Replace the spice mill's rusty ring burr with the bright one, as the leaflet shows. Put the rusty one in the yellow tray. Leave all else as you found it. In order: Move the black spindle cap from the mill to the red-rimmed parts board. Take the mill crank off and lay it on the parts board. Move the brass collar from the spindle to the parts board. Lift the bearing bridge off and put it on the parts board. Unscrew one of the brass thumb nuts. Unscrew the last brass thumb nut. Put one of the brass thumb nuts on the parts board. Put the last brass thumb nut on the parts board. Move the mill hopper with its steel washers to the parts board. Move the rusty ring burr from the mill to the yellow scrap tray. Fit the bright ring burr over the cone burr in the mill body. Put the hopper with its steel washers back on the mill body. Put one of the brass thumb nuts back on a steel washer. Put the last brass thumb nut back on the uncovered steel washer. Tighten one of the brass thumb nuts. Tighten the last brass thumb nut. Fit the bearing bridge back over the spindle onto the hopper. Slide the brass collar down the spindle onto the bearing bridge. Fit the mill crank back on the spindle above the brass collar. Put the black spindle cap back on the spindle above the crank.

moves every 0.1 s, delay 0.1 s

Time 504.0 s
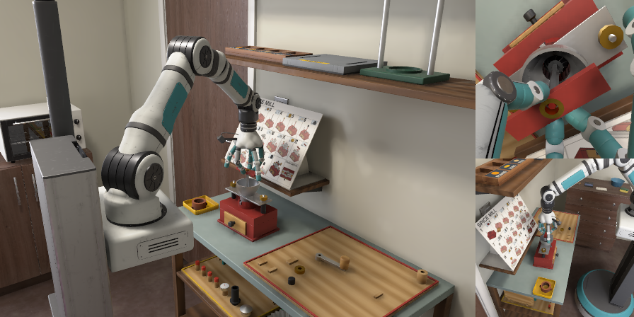C520 R514646622500600498577501564022t500479646i589471645m510514646r489514646l409470645e472534543

R501520500
R501519499
R500514498
R500508498
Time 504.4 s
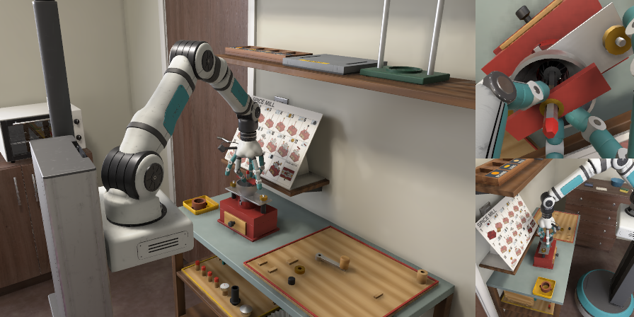C520 R515655622502600499576499565022t500479646i589471645m511514646r490514646l409470645e474537545

R500503498
R500500499
hold
hold
Rt500512494m499493497r501493497
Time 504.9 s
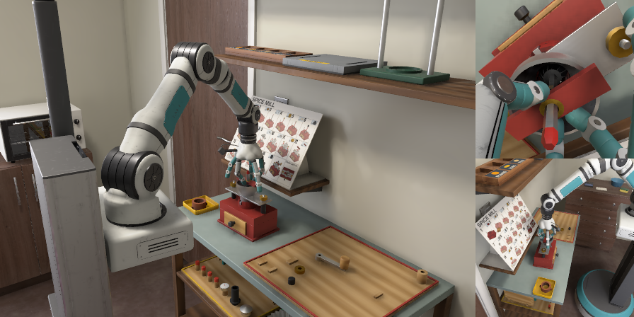C520 R515656622502600500576499565022t500478646i589471645m510515646r490515646l409470645e474538546

R499499499t500501500m500500501r500499500
Rt500499500m501500500r499500500
Rm501500500r499500500
Rt500499499m502500499r499500499
Rm502501499r498501499
Rt500496500i502500499m504504500r496504500l499500499
R500498498t500491500i512496494m508510500r491510500l489496493
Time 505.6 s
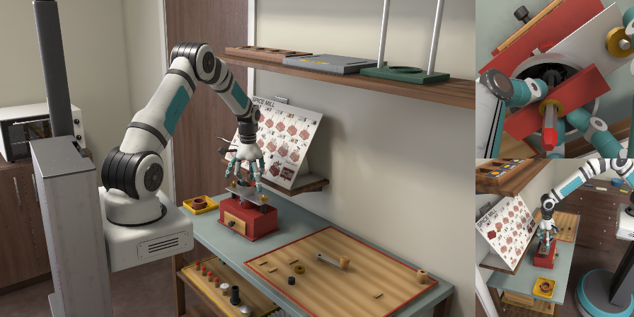C520 R514656622502600500576499565027t500476646i589471645m511516646r489516646l409470645e474538546

Rt500490501i513496492m507509501r492510501l487496492
Rt500494501i513496492r495507501l485495490
Rt500499500i510497492r498503501l488496491
Ri511497491l491497492
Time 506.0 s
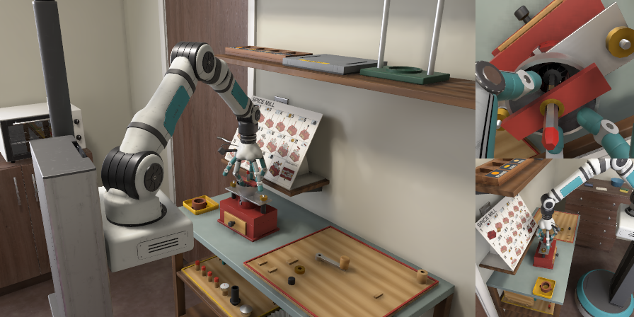C520 R514656622502600500576499565047t500467647i601467638m518525646r482525646l397466637e474538546

Ri508497493l494498495
Rt500501500
R500498499i503499498
Rm501502501r499502501
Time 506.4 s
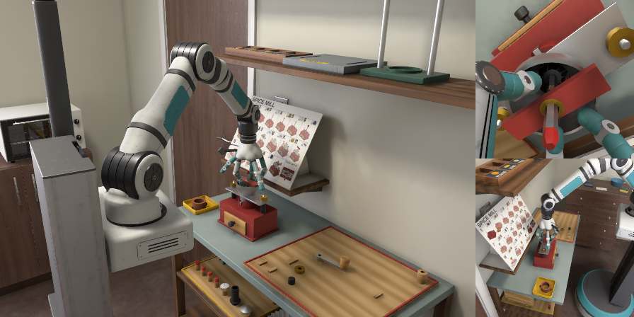C520 R514656622502600500576499565047t500467646i611464630m518525646r482525646l388463630e474538546

R499492499
R499482498
R503476491m501500500r500500499l500500499
R509478479500501500500m500500499r500499499
